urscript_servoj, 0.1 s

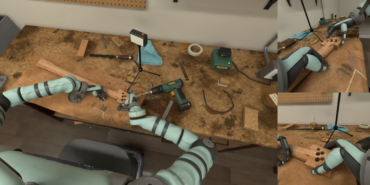R joints 37 45 -66 119 17 -61 139, 423 -40 26, 16 69 -71, 97 -23 0, 67, tips 12 -1 105, 17 79 106, 3 79 106. L joints 42 53 -60 103 96 -42 25, 404 85 15, -33 -42 -84, -78 63 0, 0, tips 13 -32 105, 13 -48 106, 5 -36 59. Torso joints 334. Base. Camera 119 -211 750, 44 12 -89, 20 -98 -4
servoj([0.6401, 0.7903, -1.1597, 2.0693, 0.2898, -1.0712, 2.4279]) # right
rq_move(42) # right
set_thumb([0.012, -0.001, 0.105]) # right
set_index([0.017, 0.079, 0.106]) # right
set_middle([0.003, 0.079, 0.106]) # right
servoj([0.7288, 0.9295, -1.0481, 1.8062, 1.6715, -0.7265, 0.4279]) # left
rq_move(255) # left
set_thumb([0.013, -0.032, 0.105]) # left
set_index([0.013, -0.048, 0.106]) # left
set_middle([0.005, -0.036, 0.059]) # left
set_torso([0.334])
set_base([0.000, 0.000, 0.0000])

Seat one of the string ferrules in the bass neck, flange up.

servoj([0.6433, 0.7946, -1.1610, 2.0707, 0.2945, -1.0645, 2.4239]) # right
rq_move(89) # right
set_thumb([0.012, 0.023, 0.105]) # right
set_index([0.016, 0.060, 0.107]) # right
set_middle([0.004, 0.068, 0.105]) # right
servoj([0.7288, 0.9271, -1.0508, 1.7990, 1.6786, -0.7301, 0.4284]) # left
set_thumb([0.013, -0.040, 0.103]) # left
set_index([0.014, -0.040, 0.104]) # left
set_middle([0.005, -0.037, 0.057]) # left
